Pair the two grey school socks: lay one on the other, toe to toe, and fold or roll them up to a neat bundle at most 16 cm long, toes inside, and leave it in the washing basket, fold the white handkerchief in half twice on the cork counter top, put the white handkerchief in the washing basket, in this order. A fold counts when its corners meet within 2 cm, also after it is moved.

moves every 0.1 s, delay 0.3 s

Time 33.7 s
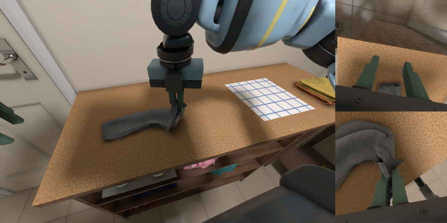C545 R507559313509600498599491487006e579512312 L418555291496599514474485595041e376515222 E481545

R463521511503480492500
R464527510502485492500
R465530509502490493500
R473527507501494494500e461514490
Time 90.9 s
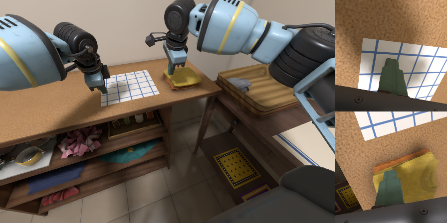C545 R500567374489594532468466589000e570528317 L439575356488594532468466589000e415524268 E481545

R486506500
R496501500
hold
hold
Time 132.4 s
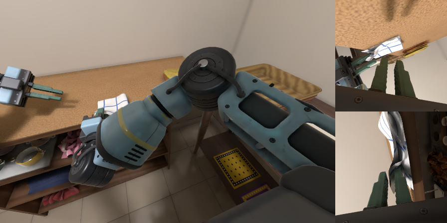C545 R444579328466512593504599489013e523532304 L411566338583549525507446584013e388542250 E481545

R508506482
R511508480
R518509482
R524508486
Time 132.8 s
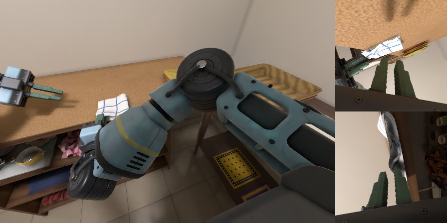C545 R447580320466512593504599489013e522533304 L411566338583549525507446584013e388542250 E481545

R517505492
R506502498
L500500500
hold
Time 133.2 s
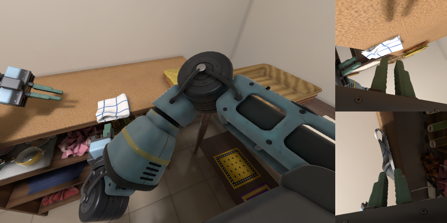C545 R455583314466512593504599488013e523535305 L410566338583549525507446584013e388542250 E481545

R500500500500500500540
R500500500500500500540
R500500500500500500540
R500500500500500500535
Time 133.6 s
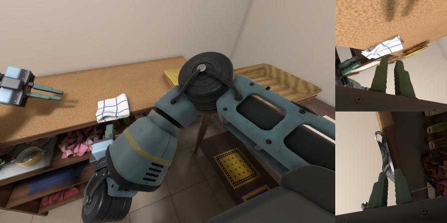C545 R455583314466512593504599489015e523535305 L411566338583549525507446584013e388542250 E481545

hold
hold
R500500501
R500500507498500499500
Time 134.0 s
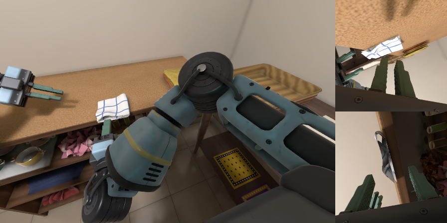C545 R455583314466512593504599489065e523535305 L411566338583549525507446584013e388542250 E481545

R500501515496500498500
R497500521496500499500
R493499524
R492499523
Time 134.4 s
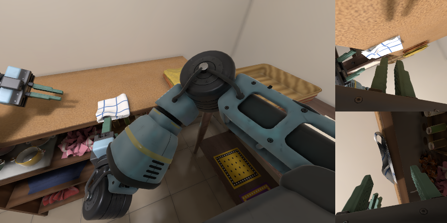C545 R455584317467515593506599486065e525534306 L411566338583549525507446584013e388542250 E481545

R494500519
R496500511
R499500504
hold
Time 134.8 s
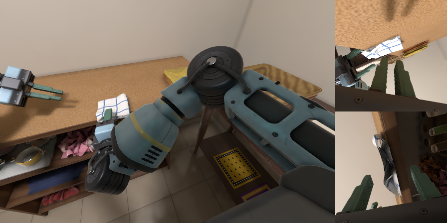C545 R452583327467517593506599484065e528533307 L411566338583549525507446584013e388542250 E481545

hold
R500500500500500500460
R500500500500500500460
R500500500500500500460
R500500499500500500460
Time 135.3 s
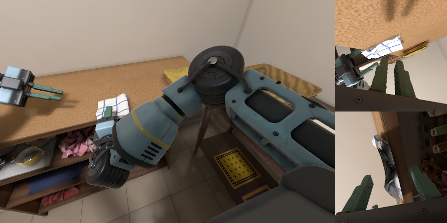C545 R451583328467517593506599484065e528533308 L411566338583549525507446584013e388542250 E481545

R500500499500500500470
hold
hold
hold
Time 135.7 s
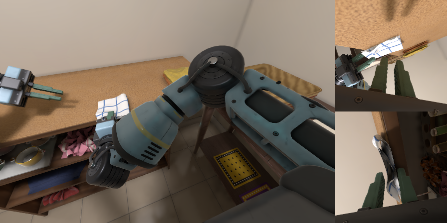C545 R452583328467517593506599484009e528533307 L411566338583549525507446584013e388542250 E481545

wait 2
R501488497496500498500
R503475494491500497500
R509464493486501496500
R516458494484503495500e524459501
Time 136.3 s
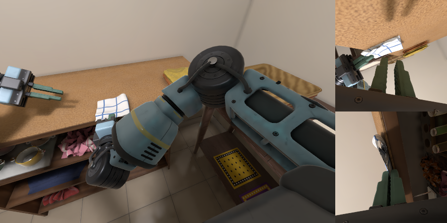C545 R452583328467518593506598483002e529531308 L411566338583549525507446584013e388542250 E481545

R525458497484508495500e523457497
R531462499485513496500e523468498
R529471501487512497500e520479499
R523480502491509498500e515488500
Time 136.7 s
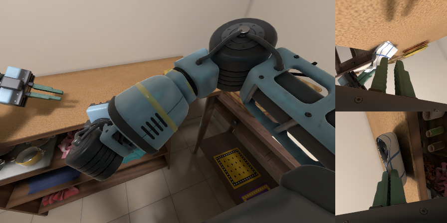C545 R457566325472539588511592463002e539515308 L411566338583549525507446584013e388542250 E481545

R512490502496505499500
hold
R500500500
hold
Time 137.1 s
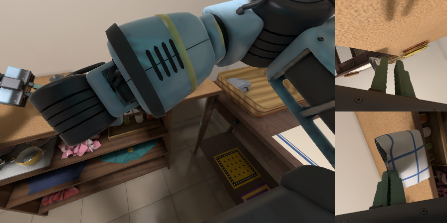C545 R468555325487554583508584447002e546509308 L411566338583549525507446584013e388542250 E481545

hold
hold
hold
hold
